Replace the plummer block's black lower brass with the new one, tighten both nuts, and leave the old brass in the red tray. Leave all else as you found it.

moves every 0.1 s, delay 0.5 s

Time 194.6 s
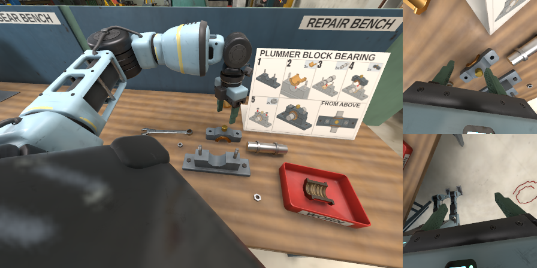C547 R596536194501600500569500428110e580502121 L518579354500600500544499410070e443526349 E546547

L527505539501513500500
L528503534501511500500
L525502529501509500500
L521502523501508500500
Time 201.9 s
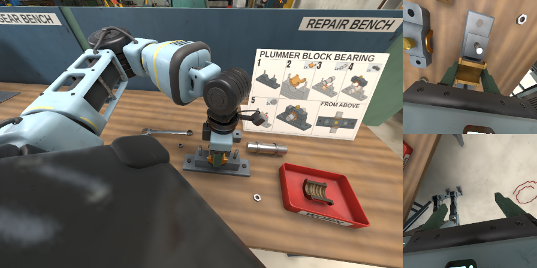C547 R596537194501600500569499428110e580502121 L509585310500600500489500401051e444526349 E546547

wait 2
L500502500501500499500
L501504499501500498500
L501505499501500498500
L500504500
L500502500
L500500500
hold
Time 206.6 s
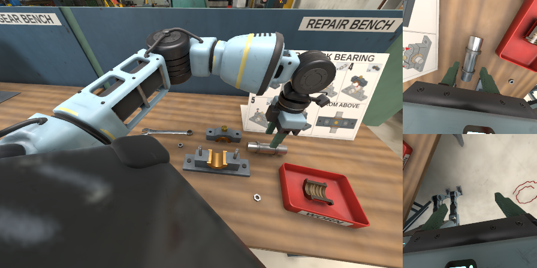C547 R596537194501600500569499428110e580502121 L554582325500600500489500401049e479525341 E546547

hold
L499506499500500500496
L499514499
L499519499500501500500
L500520499
L500517500e502504500
L500512500e500501500
L500505500e500501500
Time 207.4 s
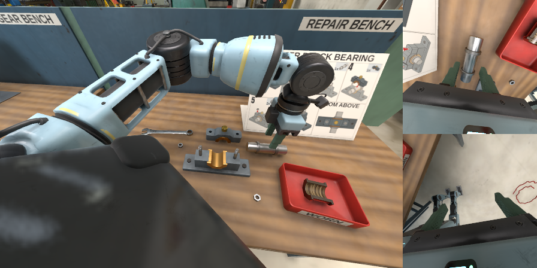C547 R596537194501600500569499428110e581502121 L554584325500600500489500401045e479526341 E546547

L500502500e500501500
Le500500500
L500500500500500500460
L500500500500500500460
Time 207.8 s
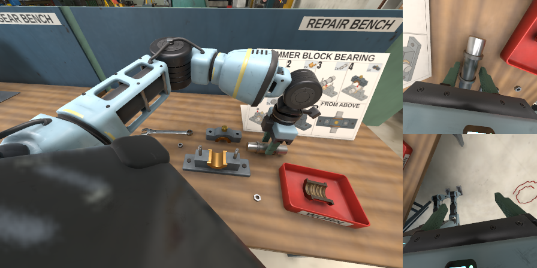C547 R596537194501600500569499428110e580502121 L554592325500600500488500401045e479529342 E546547

L500500500500500500460
L500500500500500500490
L500500500500500500490
L500500500500500500490
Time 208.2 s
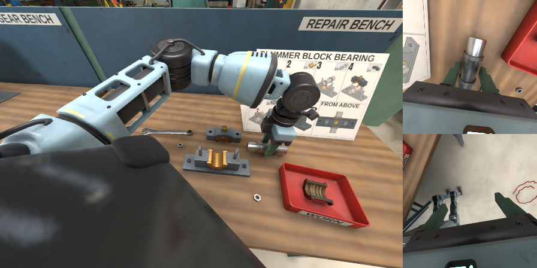C547 R596537194501600500569499428110e580502121 L554593325500600500488500401045e480530342 E546547

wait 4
L500492500
L500483500
L501470500
L500459500
L500452499
L499450499500502500500e499477495
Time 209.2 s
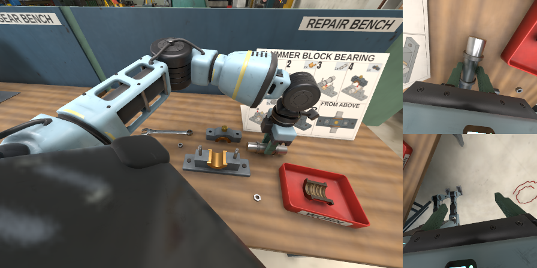C547 R596537194501600500569499428110e580502121 L554593325500600500488500401034e479530342 E546547

L492451497500516500500e493477497
L482454494500532500500e485481501
L468466489500540500500e475489507
L458477486500541500500e468496511
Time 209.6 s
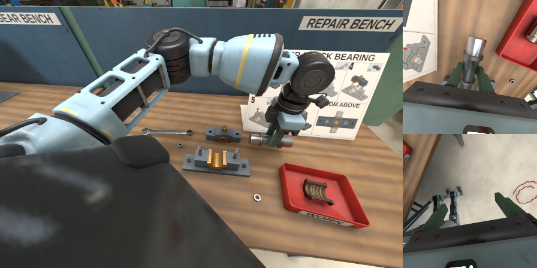C547 R596537194501600500569499428110e580502121 L554580325500600500488500401034e479525341 E546547

L453485485500541501500e466499511
L452488485500541501500e464500510
L451489484500541500500e465502508
L452490484500541500500e465504507
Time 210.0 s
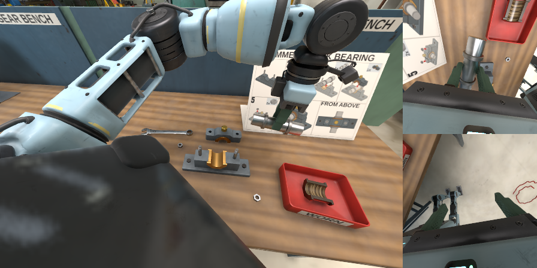C547 R596537194501600500569500428110e580502121 L548561323500600500457500410034e475517340 E546547

L455498485500541501500e469507506
L462508487499537501500e473510505
L477525493499522500500e481517505
L492537497500507500500e491519505
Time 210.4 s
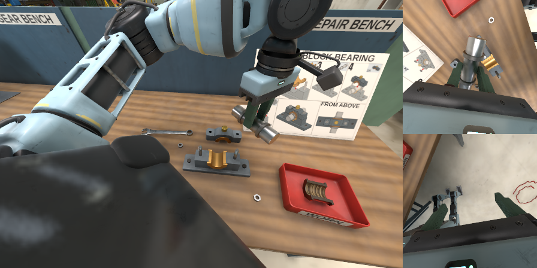C547 R596537194501600500569500428110e580502121 L528555316500600500412500453034e461516345 E546547

L500537499e498518504
L501530499e500516503
L500521499e500512502
L499513500e497504501
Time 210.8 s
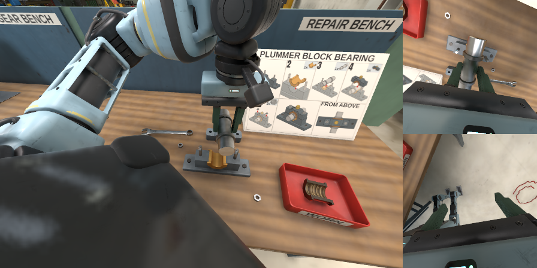C547 R596537194501600500569500428110e581502121 L510557311500600500400500508034e447519348 E546547

L499507500
L500501499
hold
hold
